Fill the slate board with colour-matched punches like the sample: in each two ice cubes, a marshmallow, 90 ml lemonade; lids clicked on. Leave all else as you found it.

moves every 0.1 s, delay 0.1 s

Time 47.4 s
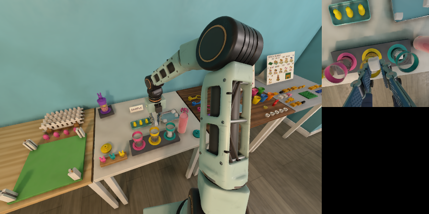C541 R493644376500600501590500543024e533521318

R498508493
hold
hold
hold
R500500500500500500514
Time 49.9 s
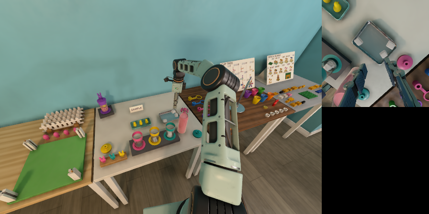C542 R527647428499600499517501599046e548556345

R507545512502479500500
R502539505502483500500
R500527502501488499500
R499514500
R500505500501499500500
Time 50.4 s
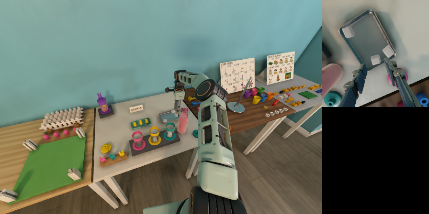C542 R530667433500600499486501599046e548573351

hold
hold
R499509500500499500489e503507501
R499518500500498500500
R499520500
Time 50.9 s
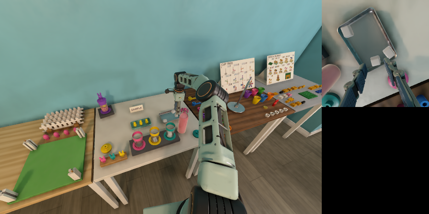C541 R530669433500600500485500599041e549574351

R499516500
R498514499
R498514499
R498512500
R500510500
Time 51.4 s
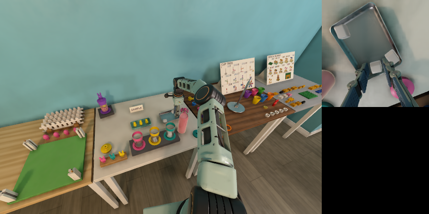C542 R530678433500600500485500599035e548579352

R500506500
hold
hold
R500501500500500500490
hold
hold
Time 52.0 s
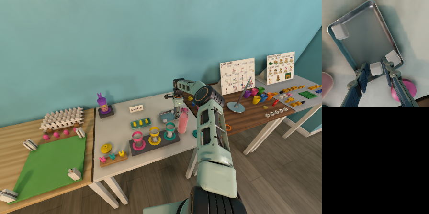C541 R530679433500600500485500599033e548581352

hold
hold
hold
R500489500
R500477500
R499466499
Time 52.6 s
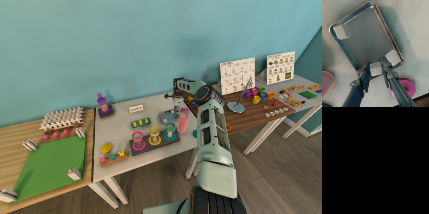C542 R530677433500600500485500599027e548580352

R496461495
R492459489500502500500
R488460482500505500500
R482466474499509500500
R478473468499513500500e504463482
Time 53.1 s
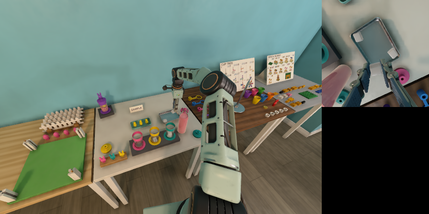C541 R525656427500600501490499599027e550563347

R475479464499515501500e502463480
R474483461499516501500e497464480
R472486460499516500500e493467480
R471489459499515500500
R471492459499515500500
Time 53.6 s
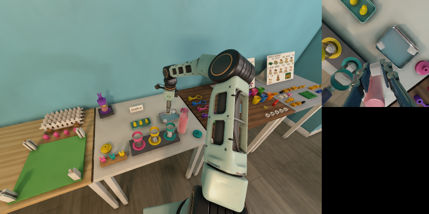C541 R511646406500600501518499598027e549542336

R471493458499516501500
R471496458499516501500
R471498458499515501500
R472499459499515500500
R475500463499513500500
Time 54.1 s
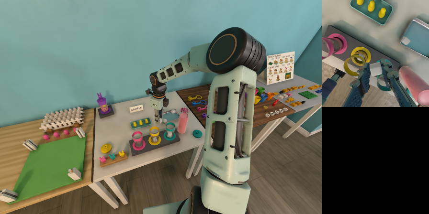C541 R495644381500600501548499588027e539526323

R482505474499509500500
R490510486499505500500
R495508494
hold
R500500500500500501500
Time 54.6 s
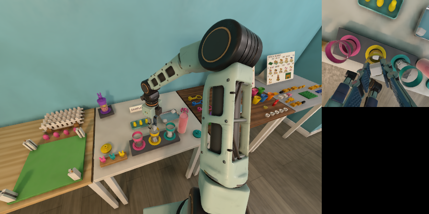C541 R489647373501600500556500583027e535524321

hold
hold
R500499500500500500514
hold
R500500500
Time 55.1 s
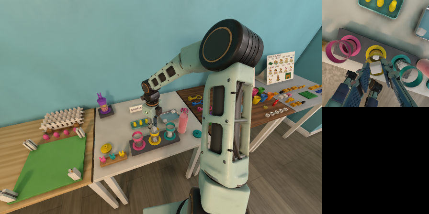C541 R490647373500600500556500583040e535524321

hold
hold
hold
R503492506500498500505
R506485515500495500500
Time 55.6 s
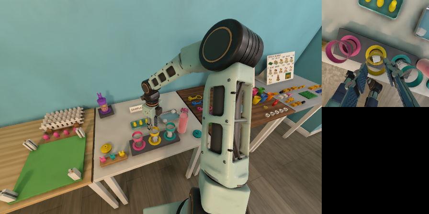C541 R490646373500600500556500583041e535524321

R513488529500490500500
R518496541500484500500
R521501547500482500500e516526525
R522502549501481500500e515529526
R521503548501481500500e511530525
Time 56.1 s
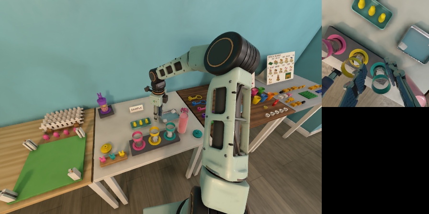C542 R498642392500600499534501594046e541530328

R521506547501481499500e508532525
R518518542501481499500e505535525
R515530535501481500500e502536524
R510541524501481500500e502534520
R505545513501482500500e502530515
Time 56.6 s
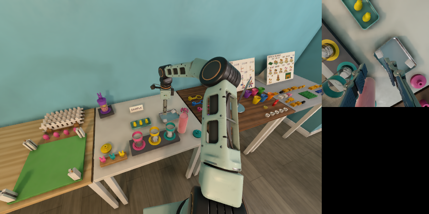C542 R508652415500600499498501600046e545549341

R501538504501486500500e502521509
R499527500501490500500e501513505
R499514499501494500500e501506502
Re501501500
R500500500
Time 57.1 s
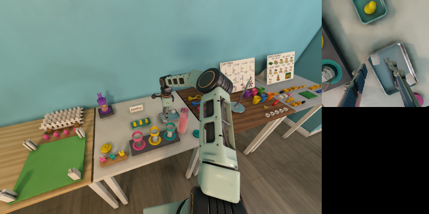C542 R508666417500600499478500598046e546560347

hold
R500502500500501500481
R500510500
R499518500
R499518501
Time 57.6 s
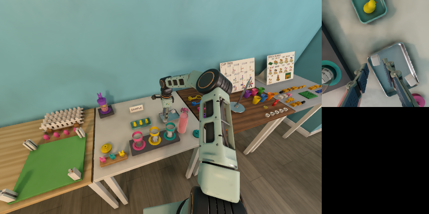C541 R508669417500600499479500598031e546561347

R499512501
R500507499
R500505500
R499503505
R497501509
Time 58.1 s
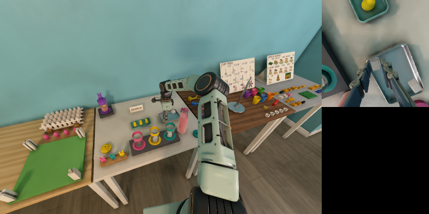C541 R508675417500600500479500598027e545565349

R497501507
R499503503
R501506502
R501509503
R501510503
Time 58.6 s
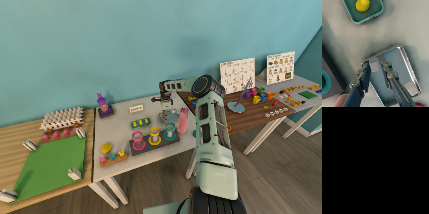C541 R507677420500600500479500598027e543568350

R500509501
R500505500
R500502500
hold
hold
R500501500500499499492
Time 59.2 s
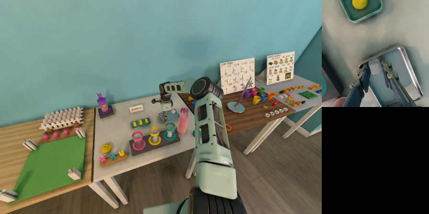C541 R507679421500600500479500598027e543570351

hold
R500501500500500500500
hold
hold
hold
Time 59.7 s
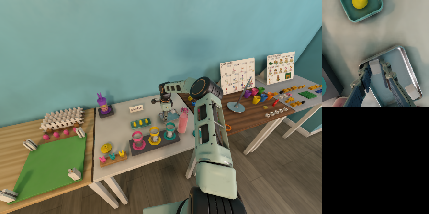C541 R507680421500600500479500598023e542570351

R500488500
R500474500
R498461498
R495457493500501500500e504474490
R489456485500504500500
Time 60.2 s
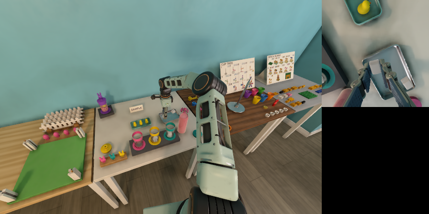C542 R507668420500600500479500598022e543564349

R483459477500508500500
R477467469499512500500
R472474462499516500500
R469480458499517501500
R468483457499517501500
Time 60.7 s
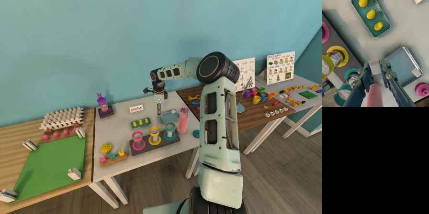C542 R495649404500600501500499600022e542545339

R468488456499517500500
R466491455499518500500e484477482
R467494455499518500500
R468496456499517501500
R468498456499516501500
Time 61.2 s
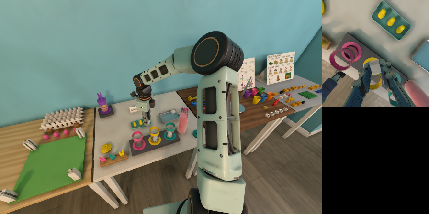C541 R478644380500600501532499595022e533530328

R470500459499516500500
R478505470499512500500
R486510481499507500500
R495508492
hold
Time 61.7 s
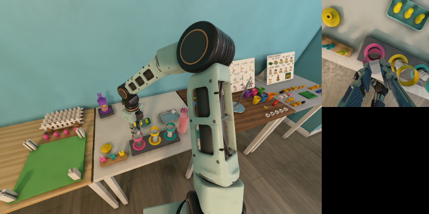C541 R467647363501600500551500586022e523525322

hold
R500500500500500501514
hold
hold
hold
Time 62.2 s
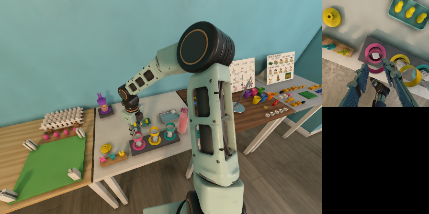C541 R467647363500600500551500586037e524525322

hold
hold
R504490506500499500509
R509483513500497500500
R520487526501493500500
R528496537501489499500
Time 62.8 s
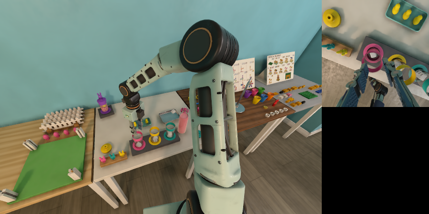C541 R468643366500600500550500587042e526524321

R533500545501487499500
R534501545501487500500
R535501545501487500500
R534500544501487500500e520520517
R534500544501487499500e519522518
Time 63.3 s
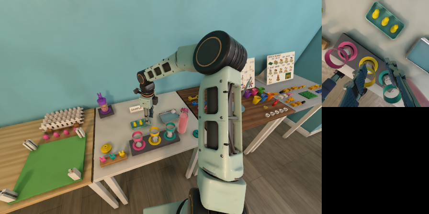C541 R485642388500600501529499596046e535531329

R534501545502487499500
R534501545502487499500
R534501545502487499500
R534500545502487500500
R534501544502487500500
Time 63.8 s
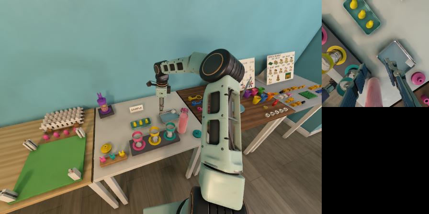C541 R503642413500600503504497600046e543544339

R533502544502487499500
R532505544502487498500
R530515541502487499500
R526528535502487499500
R518541524502487498500
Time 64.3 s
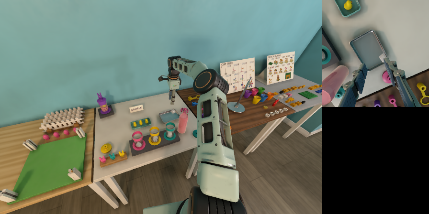C541 R521645436499600504480496598046e543564349

R508546513502488498500
R502540506502491499500
R500528503501494499500
R499515501501496500500
hold
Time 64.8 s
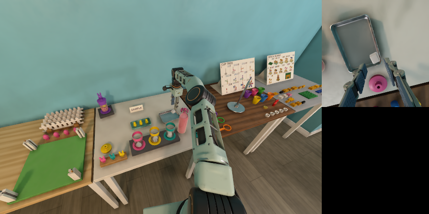C541 R526665443500600505462495592046e539582354

hold
hold
hold
hold
R500510500500502500484
R499519500500503500500
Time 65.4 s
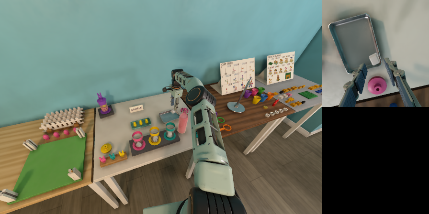C541 R526666443499600506461494592046e540582354

R499519499
R500512500500501500500
R501507500
R500505499
R502502495
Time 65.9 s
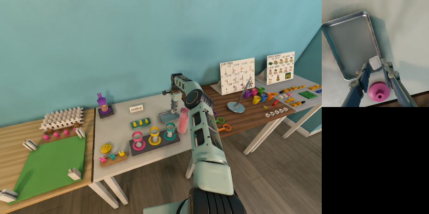C541 R526674443500600506464494593030e540586354

R504501491
R504501493
R501503497
R500506498e505503499
R501511496
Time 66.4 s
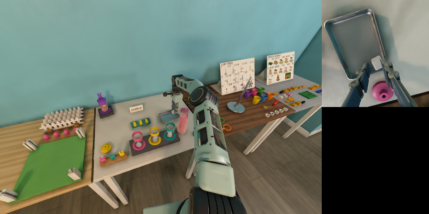C541 R527674441500600506464494593030e544582353

R501515496
R500517497
R500516498
hold
hold
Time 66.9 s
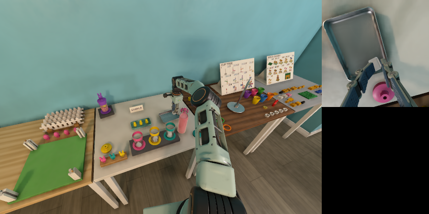C541 R527676441500600508464493593028e545582354

hold
R500503498
R500493499
R499485502
R497480505
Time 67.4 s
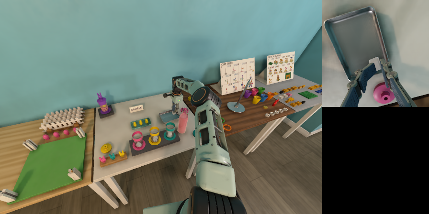C542 R527676440499600506464494593026e545582353

R496482508
R496487508
hold
hold
R502503496499499500500
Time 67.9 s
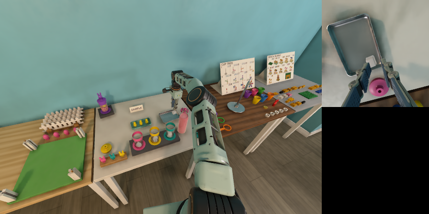C541 R526668443499600506464494593029e541582354

R503506492498498500500
R502508493
R501510496
R501512499
R500512499
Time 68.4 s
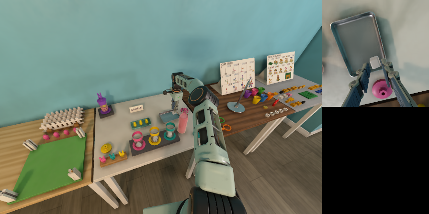C541 R527671440499600504462496592030e543582353

R500512499
R500511499
R500511500
R500511500
hold
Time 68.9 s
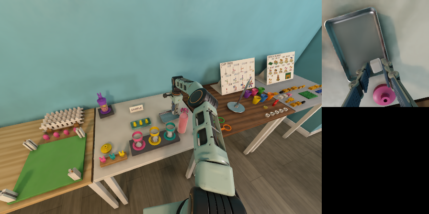C541 R527678440499600504462496592030e543585354

R500502500
hold
hold
R500501500500500500490
hold
hold
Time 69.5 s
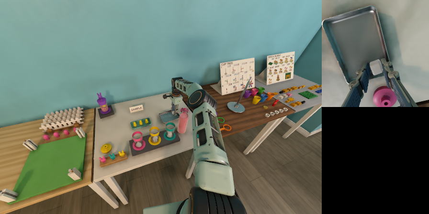C541 R527679440499600504462496592029e543586354

hold
hold
hold
R500489500
R500477500
R499465498
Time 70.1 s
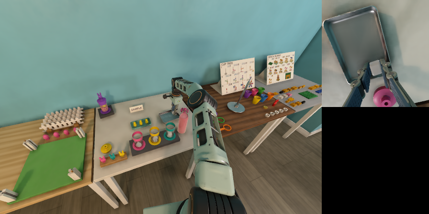C542 R527678439499600504462496592024e543585353

R496460495
R490459489499502500500
R484461481499504500500
R478469472499507500500e508459485
R473475466499510500500
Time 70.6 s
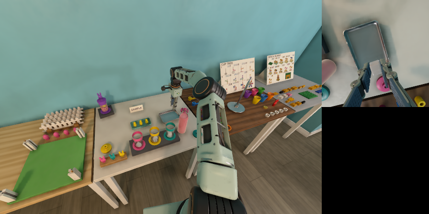C542 R522656433500600504466496594024e547563348

R469482463499512500500
R467486462499512501500
R468489461499512501500
R468490460499512501500
R467491460499511501500
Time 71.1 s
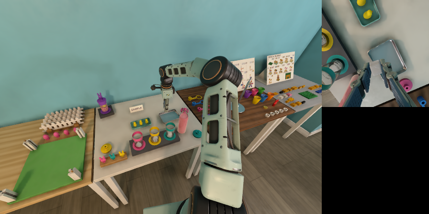C541 R505648413501600504487496599024e544543338

R467492460499511500500
R468493460499512500500
R467494460499512500500e486481485
R467496460499511501500
R467498460499512500500
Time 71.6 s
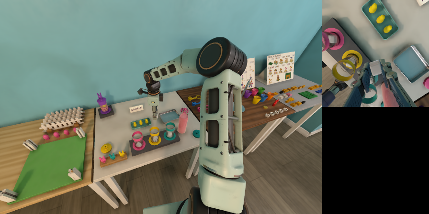C541 R489644393502600504507496600024e537533331

R466499460499512500500
R467499461499511500500
R469499461500511501500
R471500464500510500500
R479506474499507500500
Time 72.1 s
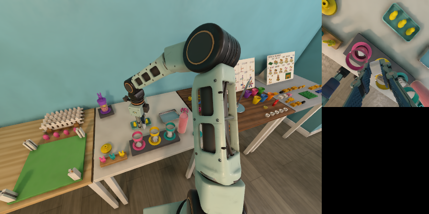C542 R472644371502600504528496596024e526525322

R488511485499504500500
R496508495
hold
R500500500
hold
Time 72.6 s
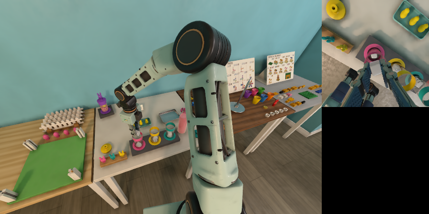C541 R466647364503600503535496594024e521524322

R500500500500500500514
hold
hold
hold
hold
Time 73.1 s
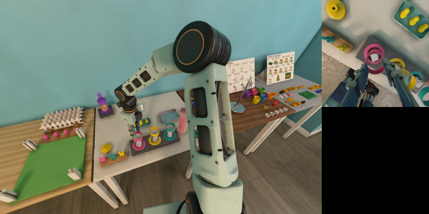C541 R466647364503600503535496594038e521524321

hold
R499490504500501500508
R497482510500503500500
R493484523500509501500
R490493535500514501500
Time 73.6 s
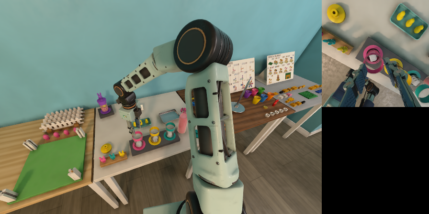C541 R465642367503600503538496592046e522524321

R489499542499517501500e491522523
R488501542500518501500e489524523
R488501543500519501500
R488502543501518501500
R488507542501518501500
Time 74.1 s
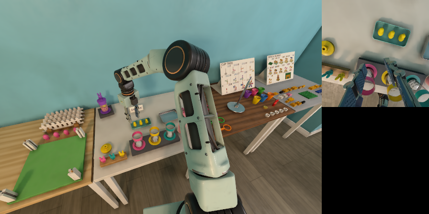C542 R458641391501600501569498573046e514538334

R489513539500518501500
R491524533500519501500
R493533525501518501500
R495538515501517501500
R498539507501517500500
